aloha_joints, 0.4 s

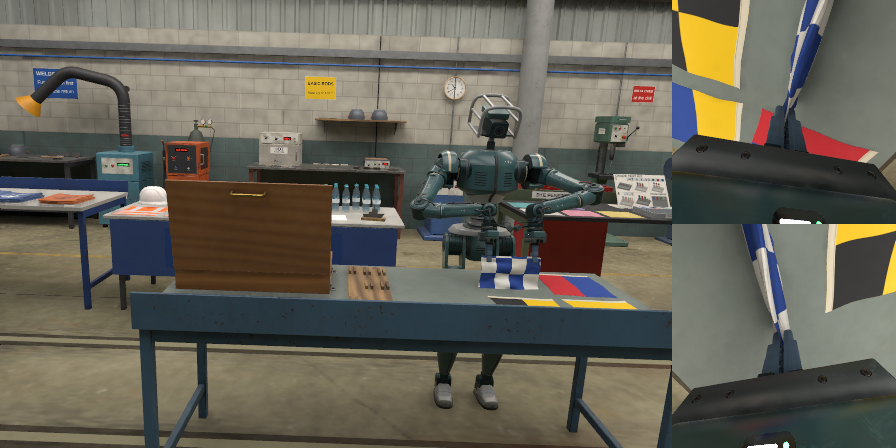R joints 54 29 -72 105 47 -92 -21, 449 -93 110, 23 -1 -97, 97 -1 23, 2. L joints 77 32 -99 105 61 -75 -11, 457 97 114, 25 0 -97, -97 1 -25, 3. Torso joints 483. Base. Camera 2498 -752 663, -98 0 -20, 0 100 3
[1.344, 0.560, -1.726, 1.840, 1.058, -1.302, -0.198, 0.02, 0.939, 0.513, -1.250, 1.840, 0.826, -1.610, -0.374, 0.02, 0.483, 0.000, 0.000, 0.000]

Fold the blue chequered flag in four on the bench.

[1.265, 0.588, -1.828, 1.990, 0.765, -1.281, 0.021, 0.05, 0.830, 0.562, -1.345, 1.986, 0.589, -1.557, -0.239, 0.00, 0.484, 0.000, 0.000, 0.000]
